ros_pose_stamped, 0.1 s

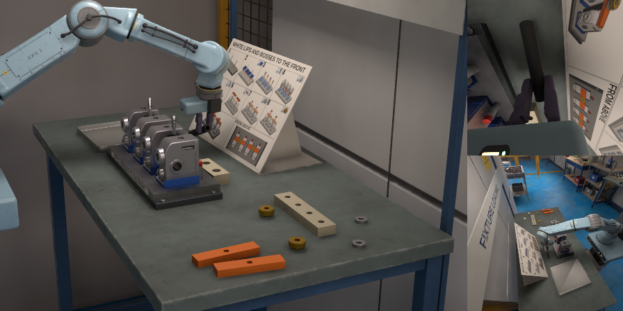R 712 0 76, -1 15 -99, 100 9 1, 19. Base. Camera -64 -1854 707, 40 86 -33, 91 -42 0
pose: {position: {x: 0.7124, y: -0.0004, z: 0.0762}, orientation: {x: -0.671, y: -0.738, z: -0.052, w: 0.053}}
gripper: {position: 0.0186}
base: {forward: 0.0000, left: 0.0000, turn_left: 0.000}

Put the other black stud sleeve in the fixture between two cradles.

pose: {position: {x: 0.7078, y: -0.0055, z: 0.0883}, orientation: {x: -0.677, y: -0.733, z: 0.042, w: -0.050}}
gripper: {position: 0.0000}
base: {forward: 0.0000, left: -0.0002, turn_left: 0.000}
